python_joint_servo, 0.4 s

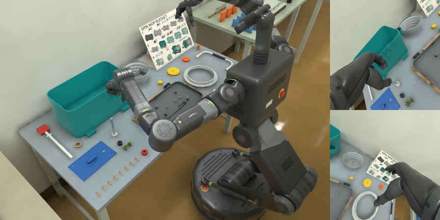R joints 125 22 -80 85 -100 95 -119, 550 -57 1127, 0 0 -100, 100 0 0, 96, tips 15 -12 123, 21 106 124, 4 106 125, -13 107 122, -28 104 102. L joints 123 89 -101 103 91 -67 5, 465 463 952, 0 0 -100, -99 16 0, 36, tips 15 -21 124, 23 -73 125, 6 -73 125, -10 -40 66, -21 -39 60. Torso joints 194. Base. Camera -395 986 1848, 51 -49 -71, -69 -73 0
right.servo_j([2.179, 0.387, -1.399, 1.481, -1.751, 1.653, -2.070])
right.gripper.move(0.096)
right.move_thumb(0.015, -0.012, 0.123)
right.move_index(0.021, 0.106, 0.124)
right.move_middle(0.004, 0.106, 0.125)
right.move_ring(-0.013, 0.107, 0.122)
right.move_little(-0.028, 0.104, 0.102)
left.servo_j([2.155, 1.557, -1.756, 1.805, 1.580, -1.173, 0.095])
left.gripper.move(0.036)
left.move_thumb(0.015, -0.021, 0.124)
left.move_index(0.023, -0.073, 0.125)
left.move_middle(0.006, -0.073, 0.125)
left.move_ring(-0.010, -0.040, 0.066)
left.move_little(-0.021, -0.039, 0.060)
torso.move(0.194)
base.move(0.000, 0.000, 0.000)

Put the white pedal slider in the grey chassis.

right.servo_j([2.178, 0.387, -1.399, 1.480, -1.751, 1.653, -2.071])
left.servo_j([2.155, 1.556, -1.756, 1.804, 1.580, -1.172, 0.095])
left.move_index(0.024, -0.073, 0.125)
left.move_ring(-0.010, -0.040, 0.067)
left.move_little(-0.021, -0.039, 0.059)
base.move(0.003, 0.097, -0.103)
